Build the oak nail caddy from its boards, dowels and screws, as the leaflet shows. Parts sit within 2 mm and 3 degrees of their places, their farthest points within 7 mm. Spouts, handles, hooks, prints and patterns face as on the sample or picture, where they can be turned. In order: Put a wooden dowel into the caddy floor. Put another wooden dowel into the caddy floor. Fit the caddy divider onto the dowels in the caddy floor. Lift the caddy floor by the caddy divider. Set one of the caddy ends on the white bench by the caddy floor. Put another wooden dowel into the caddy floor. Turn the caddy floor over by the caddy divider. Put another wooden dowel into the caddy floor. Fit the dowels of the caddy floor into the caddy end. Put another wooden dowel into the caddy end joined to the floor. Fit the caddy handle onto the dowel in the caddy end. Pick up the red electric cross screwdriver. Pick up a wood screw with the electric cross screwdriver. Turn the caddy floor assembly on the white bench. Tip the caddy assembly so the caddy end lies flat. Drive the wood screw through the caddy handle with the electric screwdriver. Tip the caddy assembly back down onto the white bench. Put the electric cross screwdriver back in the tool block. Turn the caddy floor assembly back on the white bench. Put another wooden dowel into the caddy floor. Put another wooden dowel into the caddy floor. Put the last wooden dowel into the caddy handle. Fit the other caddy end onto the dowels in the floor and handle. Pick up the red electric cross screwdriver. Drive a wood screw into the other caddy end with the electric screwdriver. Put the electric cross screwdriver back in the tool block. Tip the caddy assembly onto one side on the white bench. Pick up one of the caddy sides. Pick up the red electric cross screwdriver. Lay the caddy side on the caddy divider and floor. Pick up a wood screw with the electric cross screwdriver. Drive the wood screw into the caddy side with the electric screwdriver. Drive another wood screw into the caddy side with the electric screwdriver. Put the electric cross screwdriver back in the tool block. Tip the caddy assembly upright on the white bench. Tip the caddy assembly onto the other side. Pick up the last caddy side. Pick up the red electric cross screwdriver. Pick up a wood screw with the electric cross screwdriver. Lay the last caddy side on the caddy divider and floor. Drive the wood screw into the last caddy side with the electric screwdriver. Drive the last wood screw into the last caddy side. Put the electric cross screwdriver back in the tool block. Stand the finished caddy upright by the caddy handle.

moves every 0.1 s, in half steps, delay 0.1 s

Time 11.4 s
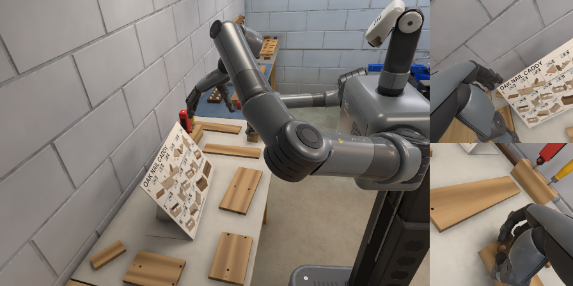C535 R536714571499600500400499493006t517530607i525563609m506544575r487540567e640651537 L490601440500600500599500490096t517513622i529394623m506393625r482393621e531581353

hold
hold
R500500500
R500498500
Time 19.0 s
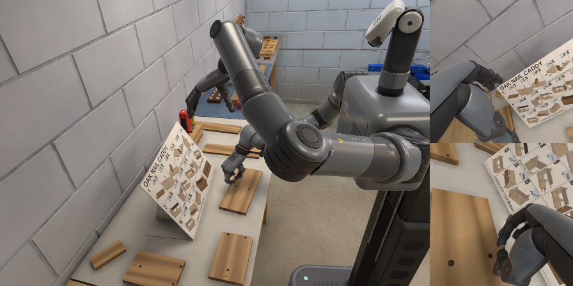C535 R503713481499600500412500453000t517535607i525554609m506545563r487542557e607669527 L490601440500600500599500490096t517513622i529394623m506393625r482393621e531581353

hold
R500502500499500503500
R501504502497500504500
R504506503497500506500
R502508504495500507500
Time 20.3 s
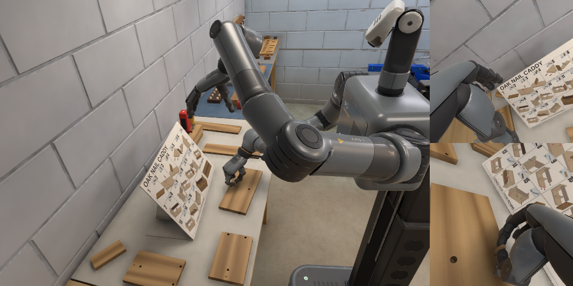C535 R503717481492600495412491454000t517535607i525554608m506545563r486543557e611670526 L490601440500600500599500490096t517513622i529394623m506393625r482393621e531581353

hold
Rt500502499i500498499
Rt501500500i500500501r500499501
Rt500499500i500501501
Rt500498500i500502500
Rt500497500i500502500
Rt500497500i500503500
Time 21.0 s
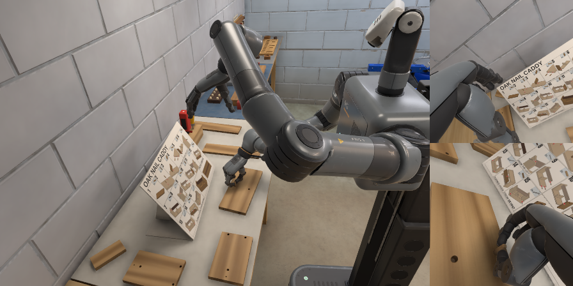C535 R503717481492600495412491454001t516533607i525556609m506545563r487542557e611670526 L490601440500600500599500490096t517513622i529394623m506393625r482393621e531581353

Rt501496500i501507500m500499504r500499503
Rt501498501m500500506r500499505
Rm500500506r500498506
Rm500500506r500499506
Rm500500505
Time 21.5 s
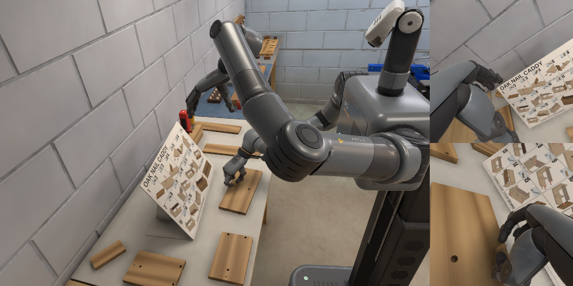C535 R503717481492600495412491454007t517530608i525563609m506544569r487540563e612670526 L490601440500600500599500490096t517513622i529394623m506393625r482393621e531581353

Rm500499504r500500503
R500494500
R500484500
R499474498m500500501
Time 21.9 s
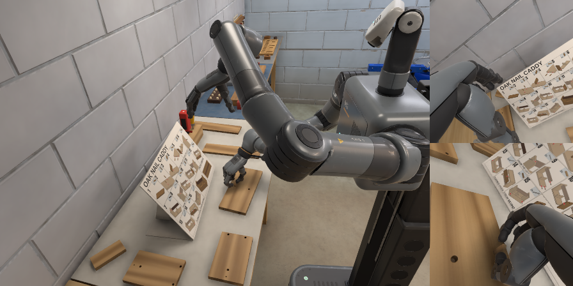C535 R503716481492600495412491454006t517530608i525563609m506544574r487540566e611670526 L490601440500600500599500490096t517513622i529394623m506393625r482393621e531581353

R498468496
R492470493503500496500
R481480485505500493500
R474492480504500491500
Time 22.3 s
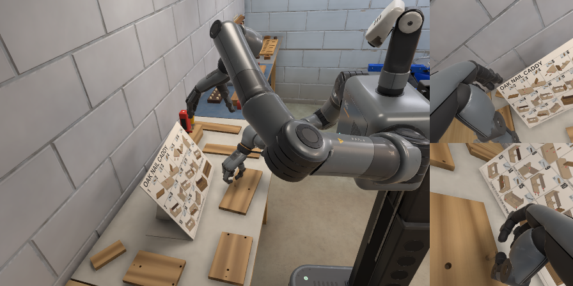C535 R502711481493600496412492454006t517530608i525563609m506544575r487540566e610669527 L490601440500600500599500490096t517513622i529394623m506393625r482393621e531581353

R474504482504500491500
R484516488
R494522494502500499500
R500526500
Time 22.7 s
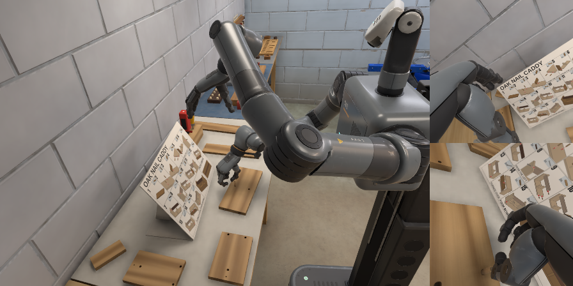C535 R497711477499600499411499454006t517530608i525563609m506544575r487540566e601670524 L490601439500600500599500490096t517513622i529394623m506393625r482393621e531581353

R501526502
R502526499
R502532499
R501534502
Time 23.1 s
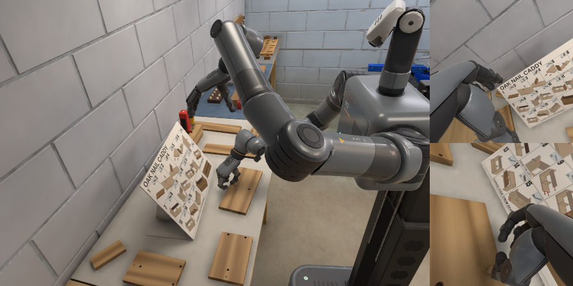C535 R497716477498600500411499454006t517530607i525563609m506544575r487540566e601671523 L491601440500600500599500490096t517513622i529394623m506393625r482393621e531581353

R501534502
R504536503
R502538504t501500502
Rt501499503
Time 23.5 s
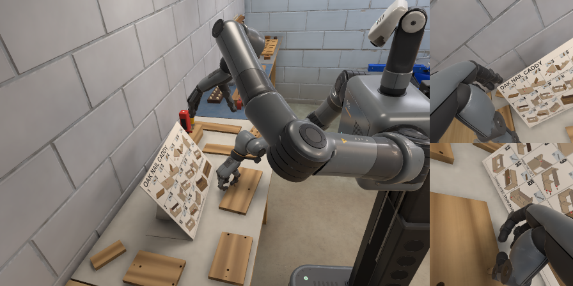C535 R497716477498600501411499454006t517530605i525563609m506544575r487540566e601671523 L491601439499600500599501490096t517513622i529394623m506393625r482393621e531581353

Rt501499504
hold
Rt501499504
Rt501499504
R504536503
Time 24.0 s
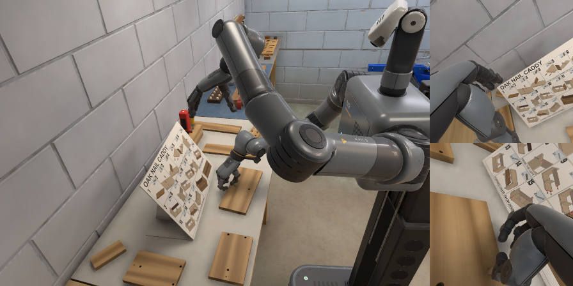C535 R497716477499600501411499454007t517530606i525563609m506544575r487540566e600671523 L491601439499600500599501490096t517513622i529394623m506393625r482393621e531581353

R504530503t502500504
R504520503t502500504
R502502504
R504482507
R507460512496504502500
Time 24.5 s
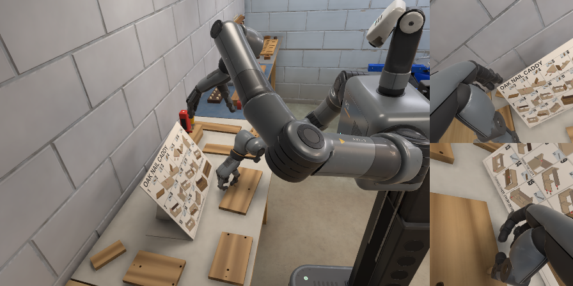C535 R497715477500600500412500453006t518530610i525563609m506544575r487540566e601670524 L490601440500600500599500490096t517513622i529394623m506393625r482393621e531581353

R512450527499508503500t500500498
R518458547501512502500t499500497
R522474567500518500500
R527488581499524498500
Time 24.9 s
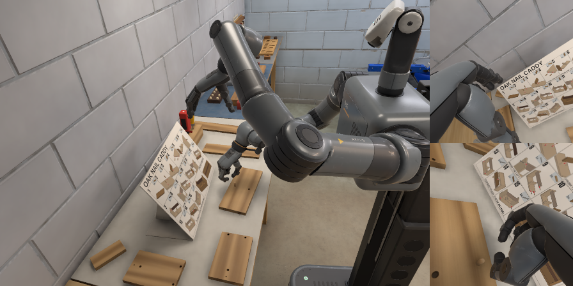C535 R499707483499600500409499458006t518530609i525563609m506544575r487540567e604668527 L490601439500600500599500490096t517513622i529394623m506393625r482393621e531581353

R529496589500526500500 L498502501
R530498590500524500500
R533496591500524500500e552490509
R533496591500526500500
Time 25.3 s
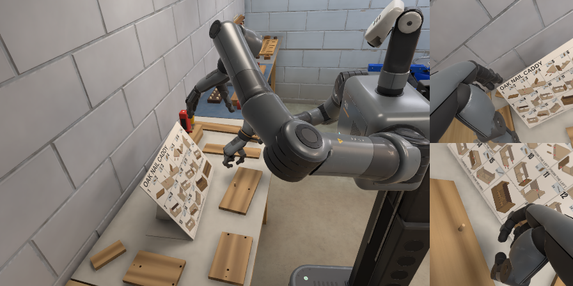C535 R506705505499600499402499478007t517530608i525563609m506544575r487540567e619665532 L490601440500600500599500490096t517513622i529394623m506393625r482393621e531581353

R532498590502526499500
R530498590502526499500
R530496590500526500500
R530496590500526500500
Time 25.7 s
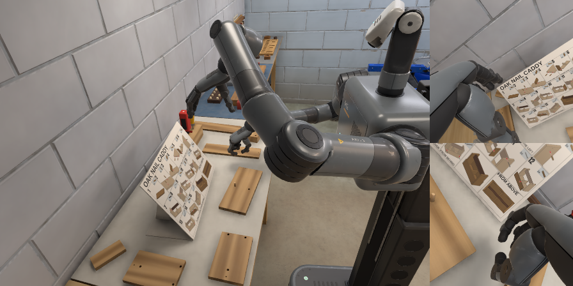C535 R513704525499600500400499498007t517530608i525563609m506544575r487540567e629662532 L490601440500600500599500490096t517513622i529394623m506393625r482393621e531581353

R531498592502524499500
R532498590502524499500
R532496590502526499500
R530496590500526500500
